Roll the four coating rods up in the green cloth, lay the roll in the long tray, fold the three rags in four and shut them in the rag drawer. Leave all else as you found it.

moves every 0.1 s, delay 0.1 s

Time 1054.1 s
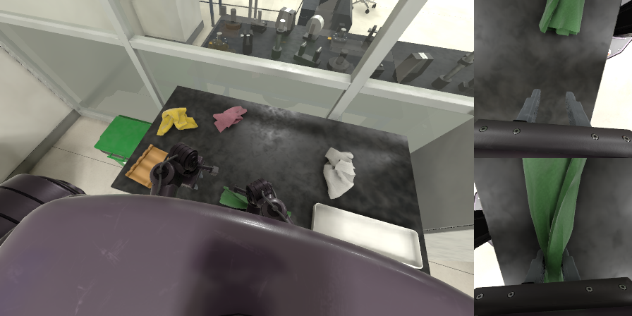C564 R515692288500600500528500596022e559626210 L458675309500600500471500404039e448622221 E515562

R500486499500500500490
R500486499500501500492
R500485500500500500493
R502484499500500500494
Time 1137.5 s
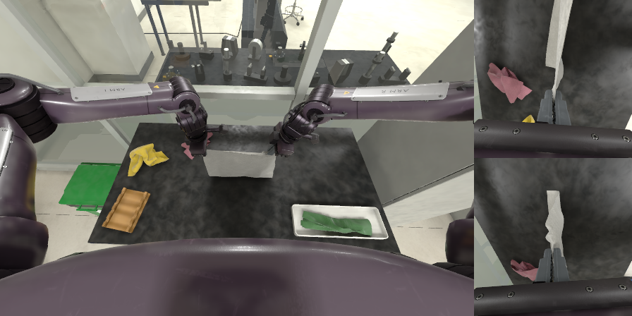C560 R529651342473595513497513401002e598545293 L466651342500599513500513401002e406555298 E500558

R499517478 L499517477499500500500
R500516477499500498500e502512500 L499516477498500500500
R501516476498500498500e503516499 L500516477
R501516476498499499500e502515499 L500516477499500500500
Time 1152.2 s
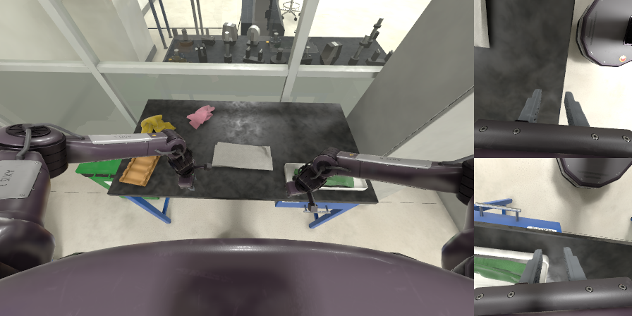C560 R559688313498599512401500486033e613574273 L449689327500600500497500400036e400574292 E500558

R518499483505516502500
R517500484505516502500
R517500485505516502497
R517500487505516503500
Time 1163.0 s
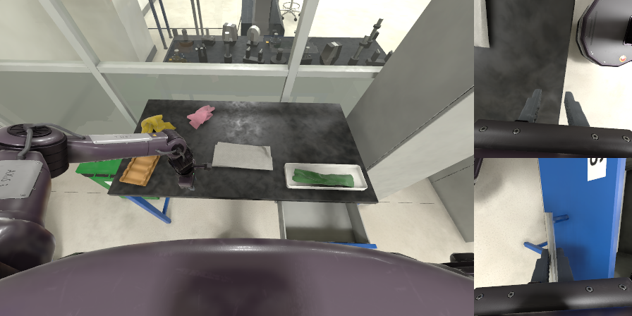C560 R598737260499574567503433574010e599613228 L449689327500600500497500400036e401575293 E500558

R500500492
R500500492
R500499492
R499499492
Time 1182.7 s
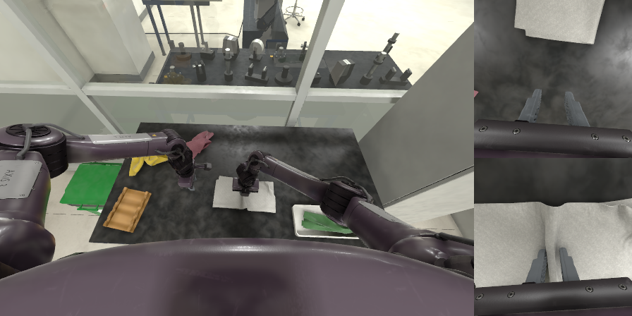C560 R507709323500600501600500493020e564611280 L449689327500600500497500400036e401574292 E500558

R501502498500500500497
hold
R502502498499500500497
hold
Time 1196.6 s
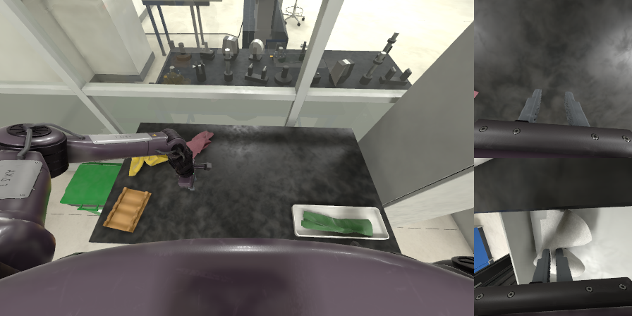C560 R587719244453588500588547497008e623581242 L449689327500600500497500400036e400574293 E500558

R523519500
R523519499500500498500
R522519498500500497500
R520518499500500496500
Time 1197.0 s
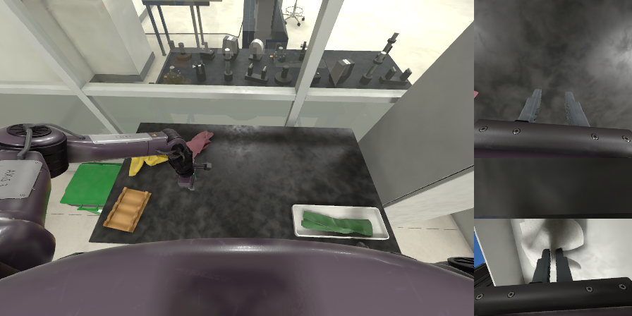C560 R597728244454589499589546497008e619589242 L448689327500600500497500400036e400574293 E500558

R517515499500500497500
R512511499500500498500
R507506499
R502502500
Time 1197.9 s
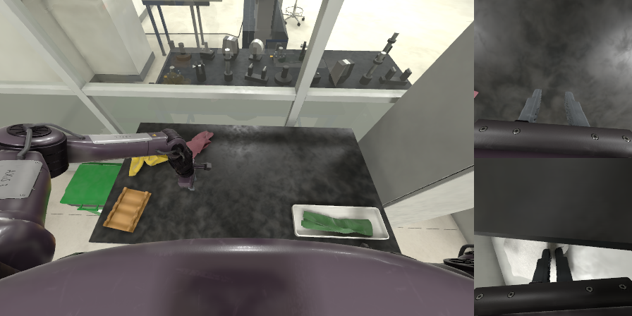C560 R606736244458591499591542497008e614597242 L448689327500600500497500400036e400574293 E500558

R497488499500500499500
R493478498500500498500
R489469498501500498500
R484463498500500498500e519461501
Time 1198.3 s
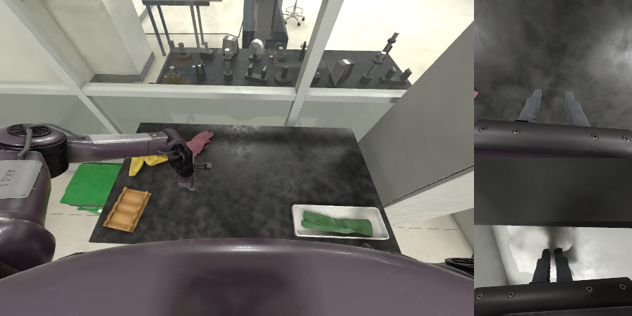C560 R605730244459591500591541497008e618590242 L448689327500600500497500400036e400574293 E500558

R480461498500500497500
R477462498500500497500
R474464498500500497500
R470467499500500496500
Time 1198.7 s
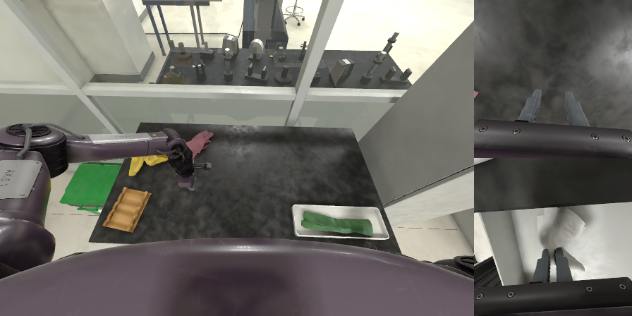C560 R597714243464593500593536496008e626573240 L448689327500600500497500400036e400574293 E500558

R466468500500500496500
R463470499500499496500
R461473499500500496500
R460476500500500496500
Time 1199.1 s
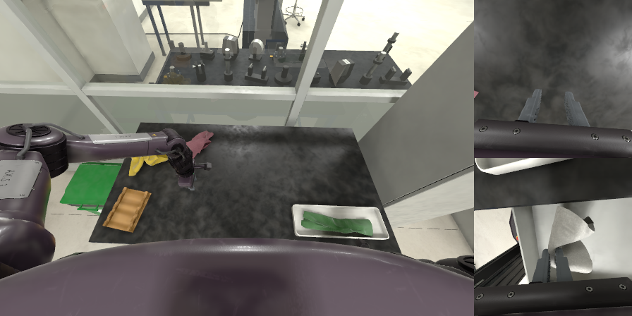C560 R583700243470595500595530497008e628562236 L448689327500600500497500400036e400574293 E500558

R460479500500500496500
R460481500500500496500
R459482501500500496500
R457485502500500496500
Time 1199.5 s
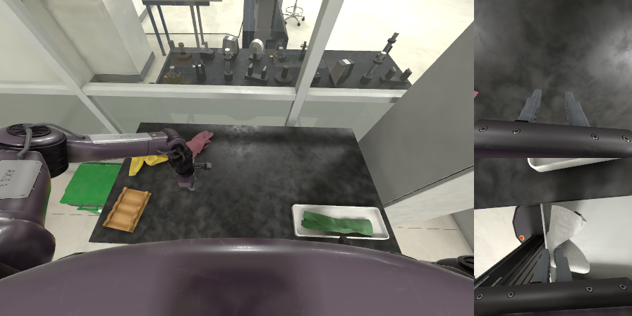C560 R565690243476597500597524497008e628562236 L449689327500600500497500400036e400574293 E500558

R455488503501500496500
R453493502501500497500e488536525
R452498500500500498500e483542528
R456503501
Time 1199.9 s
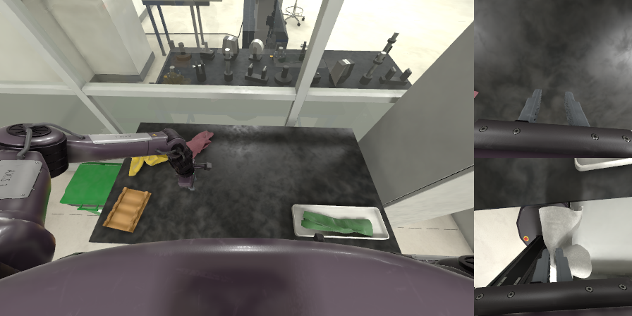C560 R545685245482598500598518497008e625574243 L449689327500600500497500400036e400574293 E500558

R463508499
R479518497500500503500
R494526495500500505500
R501524495500500505500
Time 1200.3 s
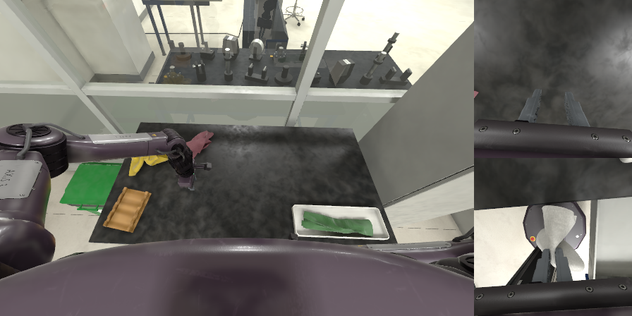C560 R530689244481598500598519497008e618589250 L449689327500600500497500400036e401574292 E500558

R502516497500500503500
R501508498
hold
hold
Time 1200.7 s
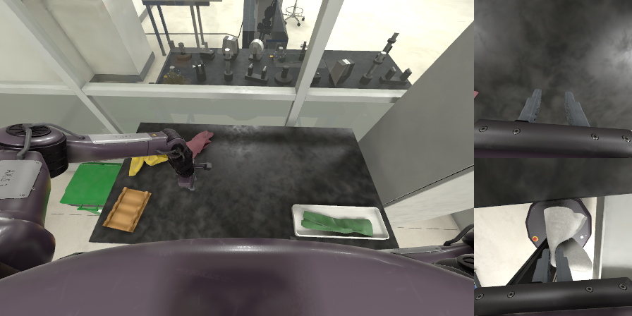C560 R530697244476597500597523497008e616591250 L449689327500600500497500400036e400574293 E500558

hold
hold
hold
R501500499
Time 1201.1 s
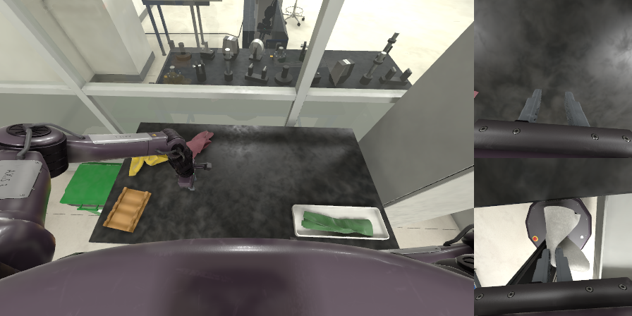C560 R530697243477597500597523497008e616591250 L449689327500600500497500400036e401574293 E500558

hold
hold
hold
hold
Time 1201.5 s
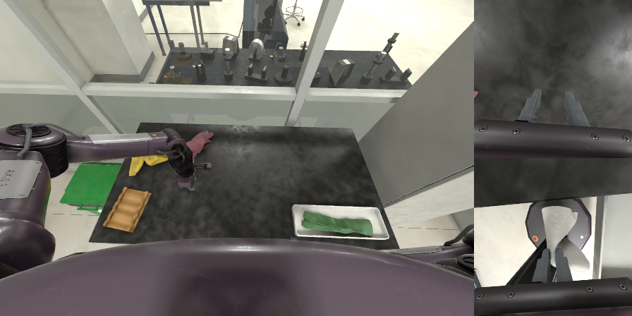C560 R530697243477597500597523497008e616591250 L449689327500600500497500400036e401574293 E500558

hold
R501503498500500501500
R502507498500500502500
R505513497501500504500
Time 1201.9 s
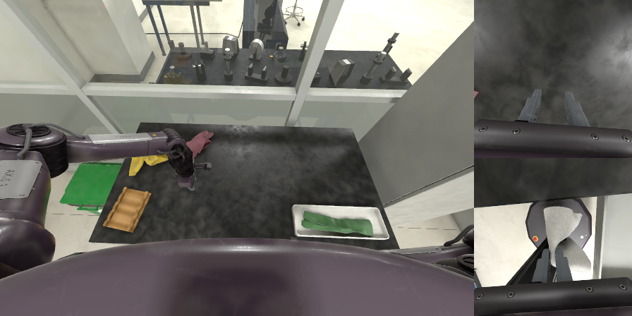C560 R531698243476597500597524497008e616591250 L449689327500600500497500400036e401574293 E500558

R508518496501500505500e500500500
R512521496500500505500
R514521497500500506500
R519519496500500506500
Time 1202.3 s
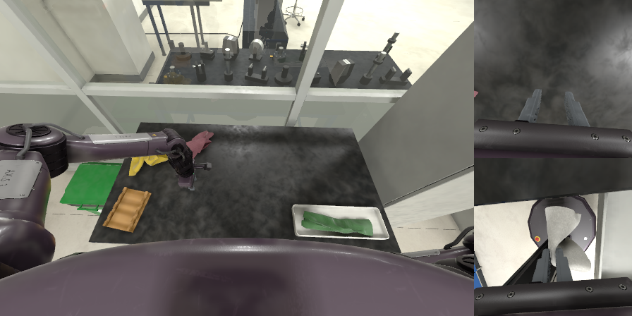C560 R534705242470595500595530497008e616591249 L449689327500600500497500400036e401574293 E500558

R523516497500500506500
R526513498500500505500
R527510499500500504500
R527509500500500503500
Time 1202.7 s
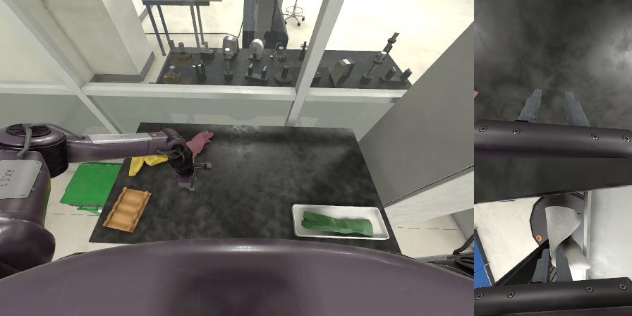C560 R546713241461592500592539497008e619588246 L449689327500600500497500400036e400574293 E500558

R527509499500500502500
R526512499
R524515499
R523518499e496506504
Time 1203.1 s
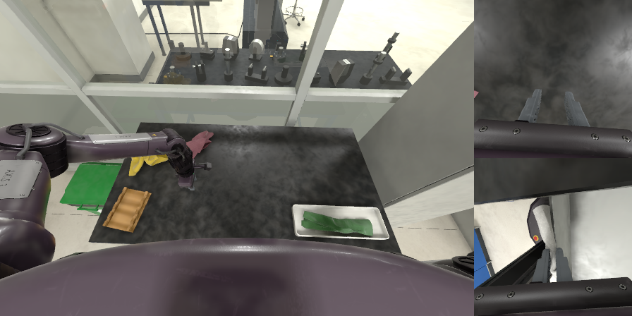C560 R556718242458591500591542496008e620587245 L449689327500600500497500400036e400574293 E500558

R522520499
R521521501501500500500
R521521500
R522519501
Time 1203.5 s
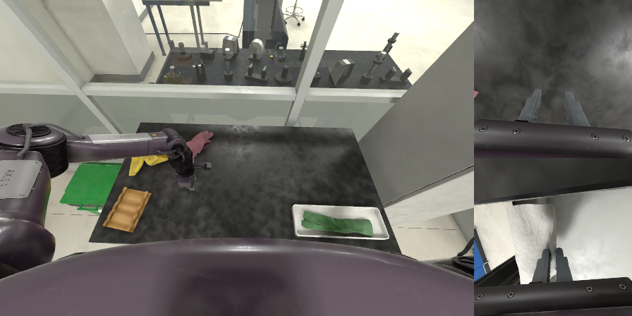C560 R566726242457590500590543497008e617591246 L449689327500600500497500400036e400574293 E500558

R523517501
R525514502
R527511502
R528508502
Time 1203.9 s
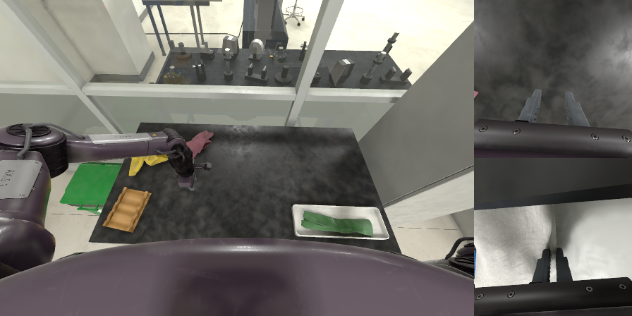C560 R577734243457590500590543497008e614596245 L449689327500600500497500400036e400574293 E500558

R528506502
R529504501
R529503502
R529502502
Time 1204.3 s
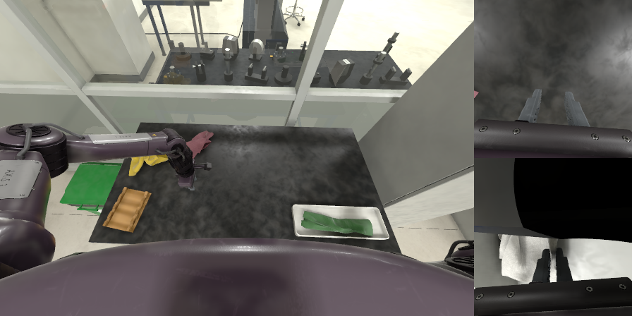C560 R590738243457591500590543497008e613597244 L449689327500600500497500400036e400574293 E500558

R528501501
R526500501
R522500501
R516500500
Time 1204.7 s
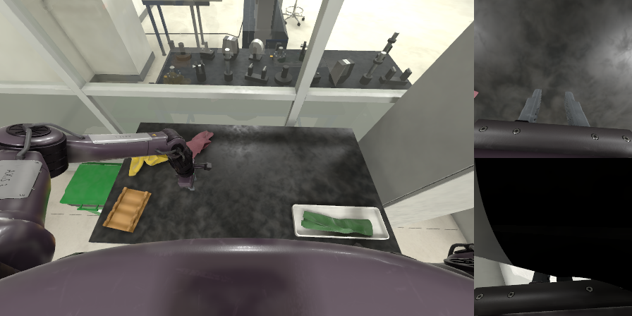C560 R602738245457590500590543497008e612599243 L448689327500600500497500400036e400574293 E500558

R509499499
R503499500
hold
hold
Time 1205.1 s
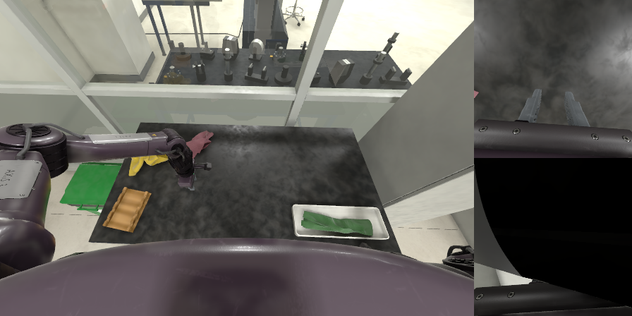C560 R607738245458591500591542497008e611600242 L448689327500600500497500400036e400574293 E500558

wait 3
R499499500
hold
hold
R499499499
hold
hold
R500500500
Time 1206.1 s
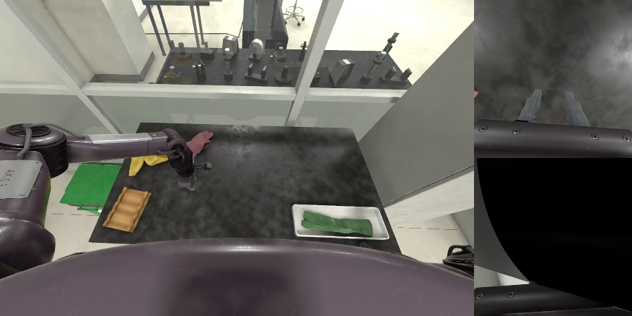C560 R607738245458591500591542497008e611600242 L448689327500600500497500400036e400574293 E500558

R502501500
R503502499
R504503499
R504503500
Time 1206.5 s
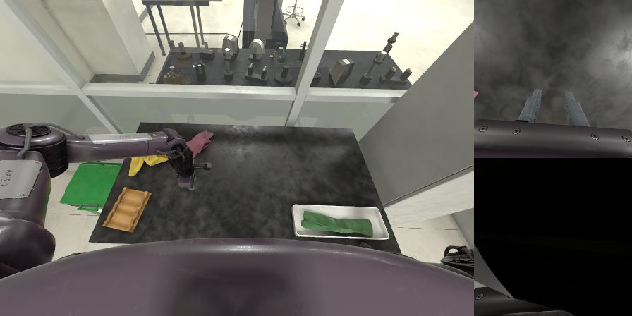C560 R609739245458591500590542497008e610602242 L448689327500600500497500400036e400574293 E500558

R502501499
R501500499
hold
hold
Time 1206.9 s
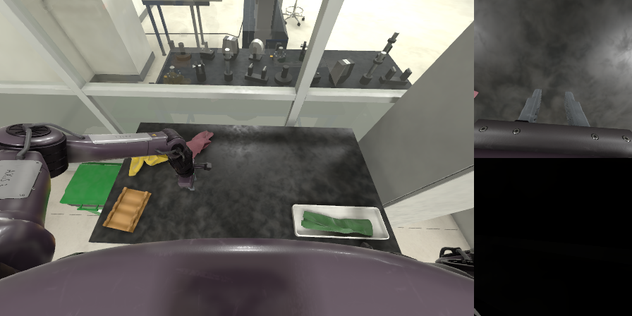C560 R609740245458591500591542497008e609603241 L448689327500600500497500400036e400574293 E500558

hold
R500499499500500500510
hold
R499499500500500499513
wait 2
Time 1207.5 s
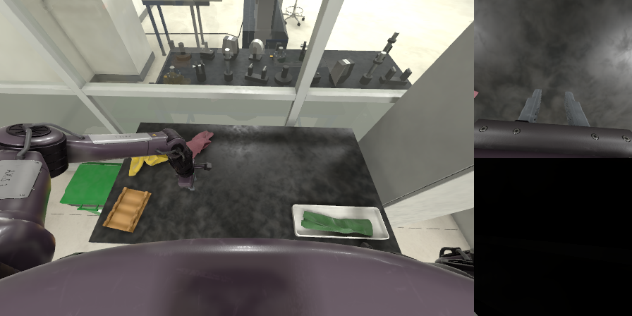C560 R609740245458591500591542497016e609603241 L448689327500600500497500400036e400574293 E500558

hold
R499500498500500500511
hold
R499499499
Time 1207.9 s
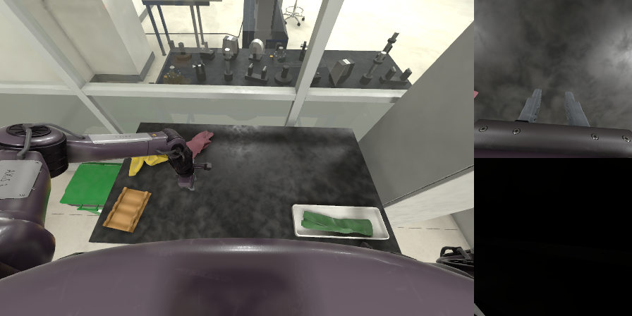C560 R610740245458591500591542497032e609603241 L448689327500600500497500400036e400574293 E500558

hold
hold
hold
R502496500
R505491500
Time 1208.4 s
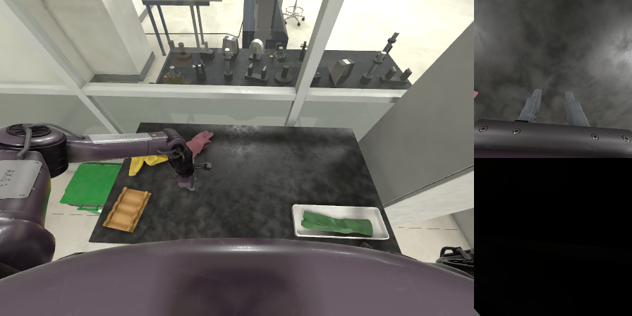C560 R609740245458591500591542497032e609603241 L448689327500600500497500400036e400574293 E500558

R509483499e511485506
R510477499500499500500e516476507
R506471499500499497500e523464506
R499468497500500493500
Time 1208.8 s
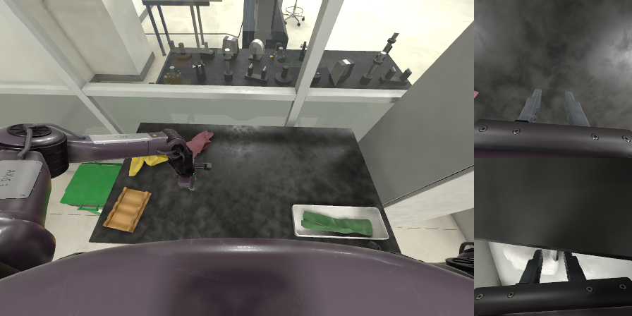C560 R614730245460592499592540497032e617591244 L448689327500600500497500400036e400574293 E500558

R491467495500500489500
R483467493500500488500
R479468493500500488500
R478471493500500489500
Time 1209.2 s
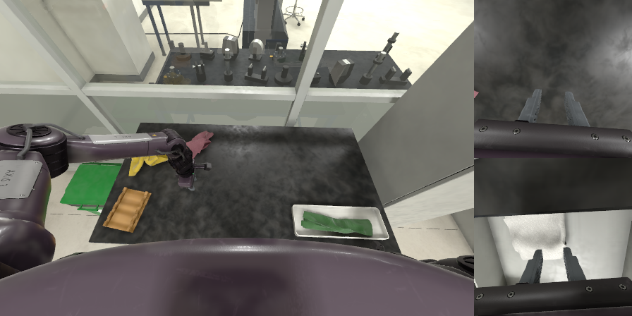C560 R609718243475597500597525497032e624576242 L448689327500600500497500400036e400574292 E500558

R476474494500500489500
R475476495500500489500
R476479495501500490500
R479483495501500492500
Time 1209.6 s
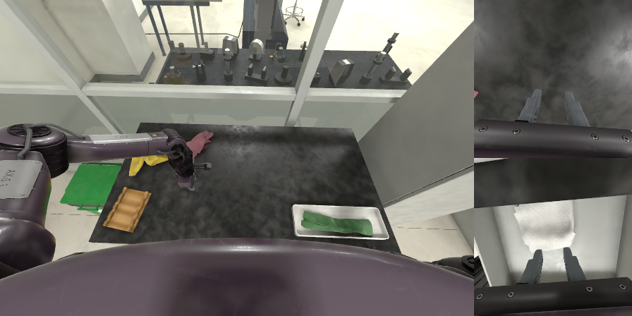C560 R599706241492600500600508497032e628565238 L448689327500600500497500400036e400574293 E500558

R484489496500500494500
R489494498
R494497499500500499500
hold
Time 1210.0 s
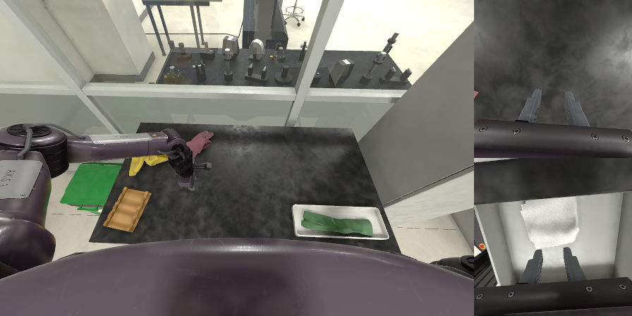C560 R593702240500600500600500497032e628564237 L449689327500600500497500400036e401574293 E500558

hold
R496497499500499500500 L497499500
R491493500500498500500 L493498502500500500497
R483487503500496500500 L487496506
R477483504500494500500 L483494508
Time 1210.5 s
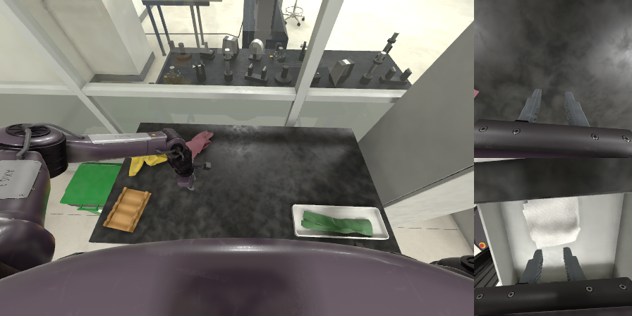C560 R591701240500600500600500499032e628563237 L447689328500600500497500400036e400574292 E500558

R474481504500493500500 L481493509
R475482503500494499500 L482494509
R481486502500495499500 L487495506
R489492502500497500500 L492497503
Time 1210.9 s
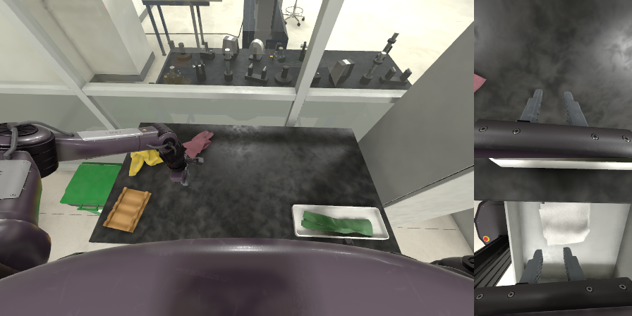C560 R580692242500600500600500509032e628561236 L439686332500600500497500400033e397572291 E500558

R495496501 L497498501
hold
hold
hold
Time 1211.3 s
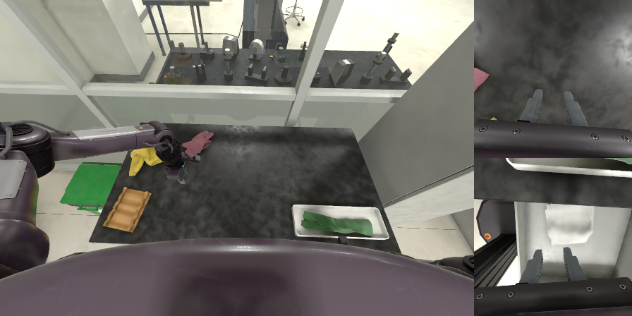C560 R578691243500600500599500511032e628561236 L438686333500600500497500400033e396571291 E500558

hold
hold
R500500498 L499500499
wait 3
R497497500500498500500 L499500499
